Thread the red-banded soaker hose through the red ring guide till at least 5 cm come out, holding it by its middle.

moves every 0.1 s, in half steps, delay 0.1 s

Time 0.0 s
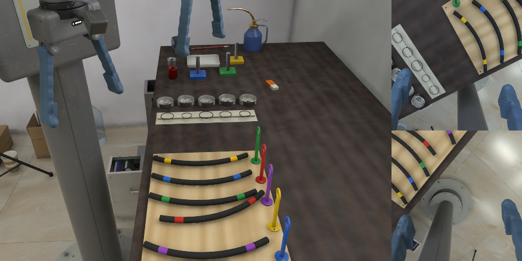C534 R450579383500600500439500420124e381524337 L501575445500600500440500420124e542531514

hold
L501506492500496500500
L503514476500490500460
L505526454500482500460
L509538430500474500460
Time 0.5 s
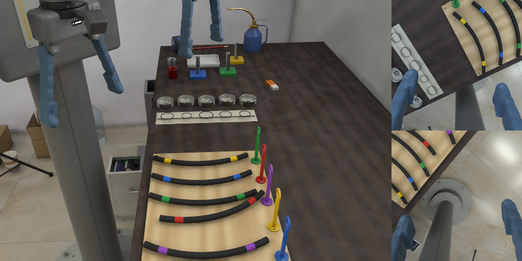C534 R450579383500600500440500420124e381524337 L501576443500600500443500418095e542531513

L512550412500466500460
L511558399500460500461
L512564393499456498500
L512568393499456498500
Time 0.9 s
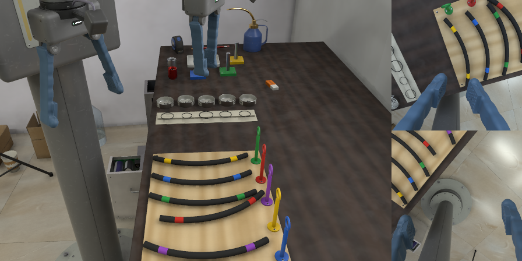C534 R450579383500600500440500420124e381524337 L503585428500600501460501408030e542535501

L512570393497456500500
L513572395497456500500e481556419
L513576395497456500500
L513578397499456498500
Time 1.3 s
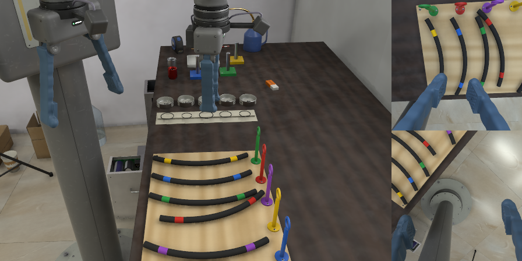C534 R450579383500600500440500420124e381524337 L505596410499600501485501401030e540543486

L511582402497456497500
L511586404497456497500
L512592412496456498500
L511596417497456500500
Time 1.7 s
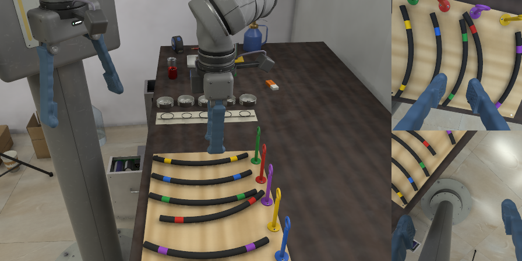C534 R450579383500600500440500420124e381524337 L507610393500600501511501401030e535552473

L509596433497464500500e463568453
L506592448499474498500e466564466
L503578466
L503562482
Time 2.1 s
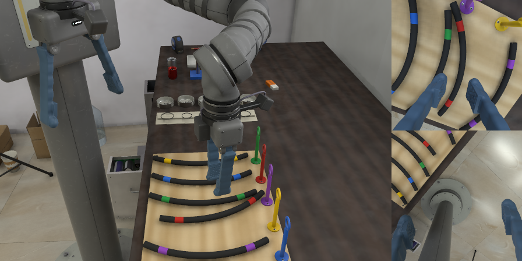C534 R450579383500600500440500420124e381524337 L508626382499600501530501405030e528562463

L502540490
L500520497
L500506500497500500500
hold
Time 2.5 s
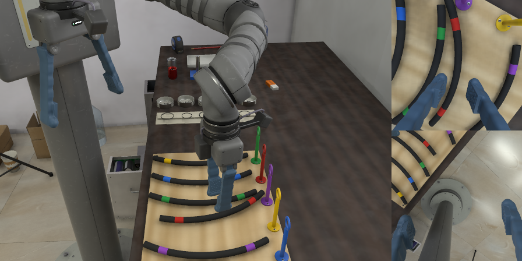C534 R450579383500600500440500420124e381524337 L508633381500600501531501405030e526567462

hold
L500500500
L500502500
L500512500
L499524498
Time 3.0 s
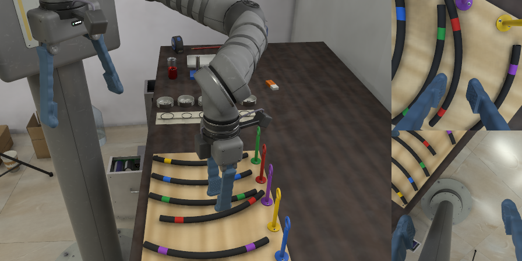C534 R450579383500600500440500420124e381524337 L508633381500600500531500405030e526568462

L499538498
L499544498
L500544500
L500540500
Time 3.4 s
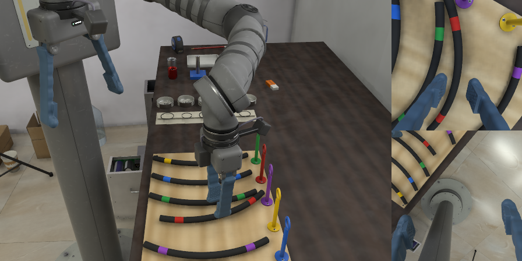C534 R450579383500600500440500420124e381524337 L508638381500600500531500405030e525570462

L500530500
L500522500
hold
hold
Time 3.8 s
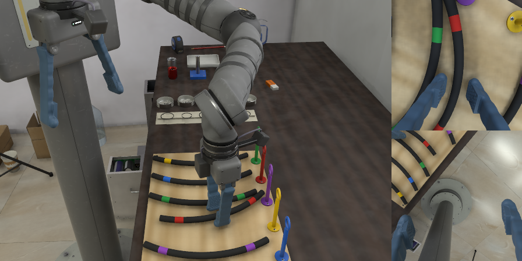C534 R450579383500600500440500420124e381524337 L508644381500600500531500405030e524573462

hold
L500500500500500500470
hold
hold
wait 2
